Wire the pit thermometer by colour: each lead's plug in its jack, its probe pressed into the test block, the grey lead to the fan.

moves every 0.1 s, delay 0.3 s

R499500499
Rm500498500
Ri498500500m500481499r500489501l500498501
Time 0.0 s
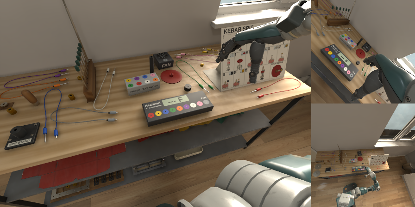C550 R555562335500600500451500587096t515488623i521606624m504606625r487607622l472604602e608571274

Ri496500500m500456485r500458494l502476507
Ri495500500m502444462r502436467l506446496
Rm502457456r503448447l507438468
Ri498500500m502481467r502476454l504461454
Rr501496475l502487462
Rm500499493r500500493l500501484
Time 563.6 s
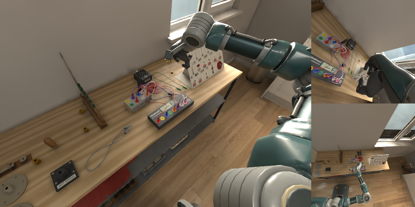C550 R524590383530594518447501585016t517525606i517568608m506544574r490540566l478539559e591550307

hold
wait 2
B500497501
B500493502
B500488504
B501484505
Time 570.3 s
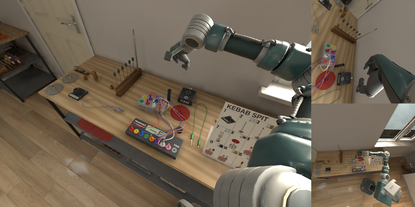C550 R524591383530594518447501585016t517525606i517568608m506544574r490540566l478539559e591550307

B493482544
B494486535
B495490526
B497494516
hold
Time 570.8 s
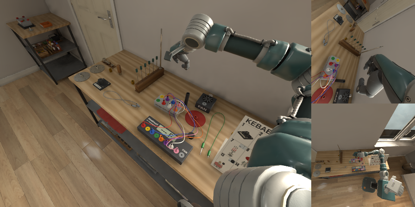C550 R524591383530594518447501585016t517525606i517568608m506544574r490540566l478539559e591550307

hold
hold
R504502498501502499500 B500500501
R509506499501505499500
R517511499502510497500
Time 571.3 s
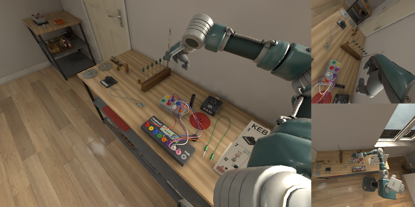C550 R524591383530594518447501585016t517525606i517568608m506544574r490540566l478539559e591550307

R523516499503514496500
R531522499503519494500
R537526500503523493500
R535524500503522493500
R529521500503518494500
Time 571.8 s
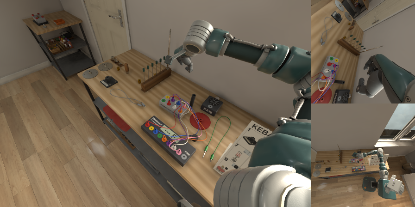C550 R530595383536592516458500591016t517525606i517568608m506544574r490540566l478539559e592552306

R525518500502516494500
R525517500501515494500
R525517499501515495500
R525518498501515495500
R525517499501515495500
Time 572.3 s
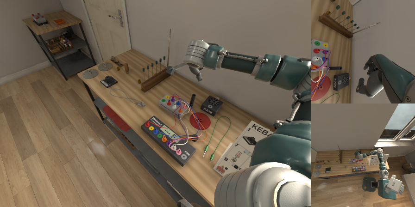C550 R547607383549587505491499600016t517525606i517568608m506544574r490540566l478539559e592554306

R525517499500515496500
R525517497500515497500
R526517495500514497500
R525517495501513498500
R525516495501513498500
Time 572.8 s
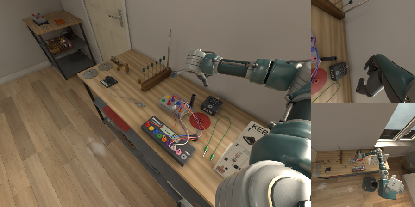C550 R560616383555583492517498598016t517525606i517568608m506544574r490540566l478539559e590555308

R525516494501513499500
R525516493501512500500
R525517492501512501500
R525517491501511502500e503500498
R525517490502511502500
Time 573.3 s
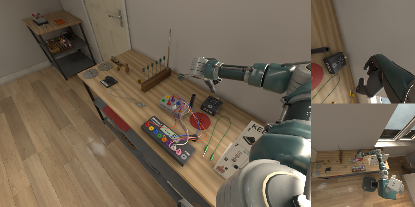C550 R574626380554582479542496591016t517525606i517568608m506544574r490540566l478539559e590557308

R525516489502510502500
R525517489502510502500
R525516489503510503500
R525516488503511503500
R525516487503511503500
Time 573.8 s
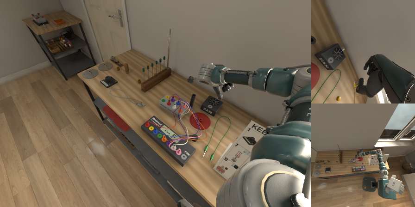C550 R585634376547584471557496582016t517525606i517568608m506544574r490540566l478539559e592558306

R524516488503510503500
R524516488503511503500
R525516488503512502500
R524516487503512502500
R523515487503512502500
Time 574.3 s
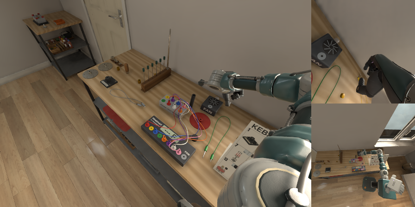C550 R597643371537587468571496570016t517525606i517568608m506544574r490540566l478539559e594559303

R525516486503514502500
R532522482504519503500
R539527478505525504500
R543528475505526504500
R541526476506524503500
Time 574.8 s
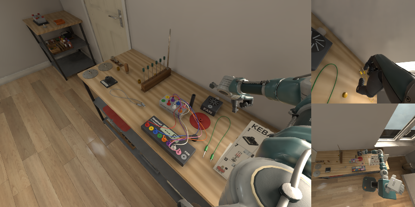C550 R609652365526590465585496553016t517525606i517568608m506544574r490540566l478539559e595560302

R538522477506519502500
R534519480507514502500
R532515482507507502500
R529513483507502501500
R527510485507497501500
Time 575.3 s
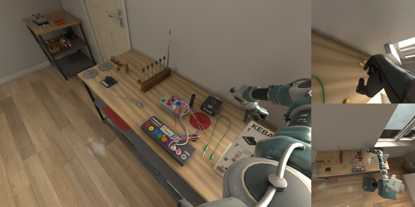C550 R630667353505594467599499512016t517525606i517568608m506544574r490540566l478539559e594564303

R525509486507494501500
R523507487506493501500
R521506488506494500500
R517505491505495500500
R513504493504496500500
